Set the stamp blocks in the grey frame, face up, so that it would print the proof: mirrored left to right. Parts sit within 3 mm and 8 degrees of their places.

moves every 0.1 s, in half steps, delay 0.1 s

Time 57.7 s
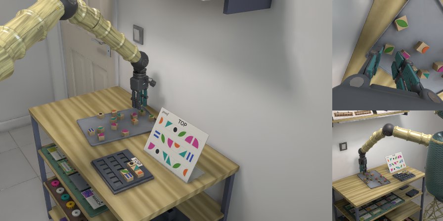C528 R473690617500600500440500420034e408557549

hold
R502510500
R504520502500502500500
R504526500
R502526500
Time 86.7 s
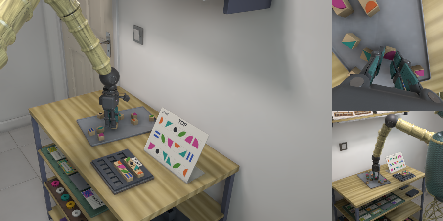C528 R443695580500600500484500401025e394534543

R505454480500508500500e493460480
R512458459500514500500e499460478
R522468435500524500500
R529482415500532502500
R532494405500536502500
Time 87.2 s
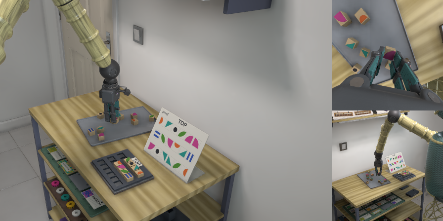C528 R446684571501600500473501404025e394523537

R532498403498536500500e549474474
R530500401498538500500
R532500401498538500500
R532500403498536500500
R532502403500536500500e573482459
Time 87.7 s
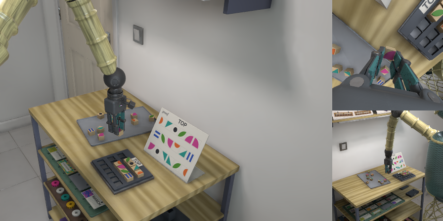C528 R454683545500600500442500419025e410515529

R529506413500534500500e576484455
R525508423498530500500e569492459
R518510441498522500500e553498472
R511512462500514500500
R507512480500508498500
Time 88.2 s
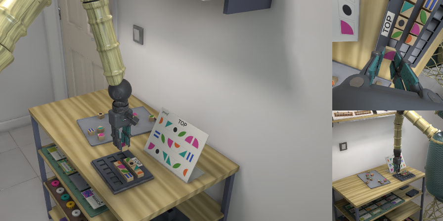C528 R462685522500600500420500439025e430511518

R504512490498504500500
R500508496
R498504500
hold
R500500500
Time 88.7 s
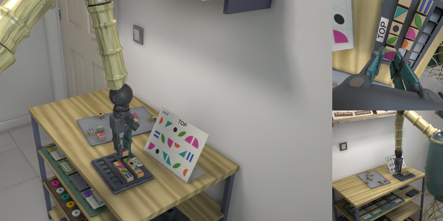C528 R463688519500600499418499443025e434513517

hold
hold
R500506500
R500514500502502498500
R502518502
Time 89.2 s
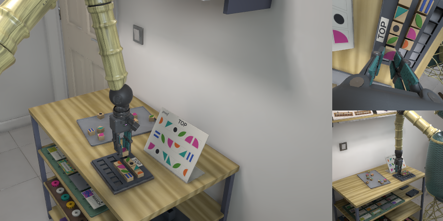C528 R463688519500600499418500443025e434514517

R502518500
R498518500
R498516500
R500514500
R500512500
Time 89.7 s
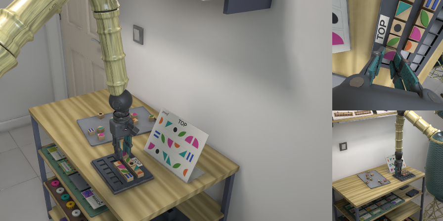C528 R463694519501600500418501443025e442517515

hold
hold
R498500500
hold
R500500500500500500510
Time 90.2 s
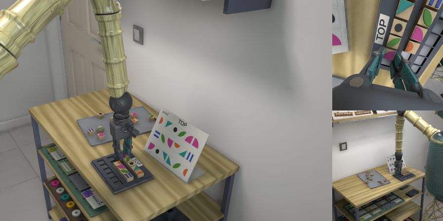C528 R463695519501600500418501443025e444519514

R500498500500500500505
hold
R498496500
R500496500
R500490500
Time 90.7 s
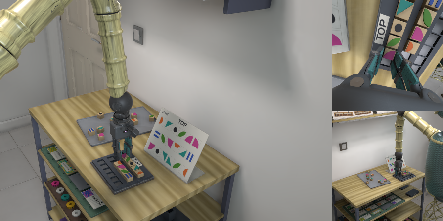C528 R463695519501600500418501443030e443518515

R500484500
R498472504
R498464512
R499466534e425486535
R500474556500500500504e414500549
